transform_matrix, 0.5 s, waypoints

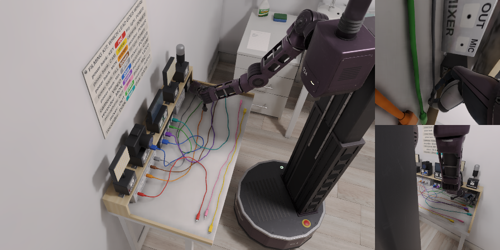R 413 -447 789, -47 -65 -60, 82 -58 -2, 12, tips 13 22 104, 12 57 105, 5 36 62, -8 34 55, -18 33 50. Base. Camera 717 762 2048, -12 -61 -78, -98 20 0
matrix: 0.334 0.817 -0.469 0.413 0.502 -0.576 -0.645 -0.447 -0.798 -0.020 -0.603 0.789; gripper: 0.012; thumb: 0.013 0.022 0.104; index: 0.012 0.057 0.105; middle: 0.005 0.036 0.062; ring: -0.008 0.034 0.055; little: -0.018 0.033 0.050
base: 0.000 0.000 0.000

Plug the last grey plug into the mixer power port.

matrix: 0.339 0.818 -0.465 0.413 0.495 -0.576 -0.651 -0.446 -0.800 -0.009 -0.600 0.789; gripper: 0.003; thumb: 0.013 0.027 0.104; index: 0.014 0.049 0.105; ring: -0.008 0.033 0.055
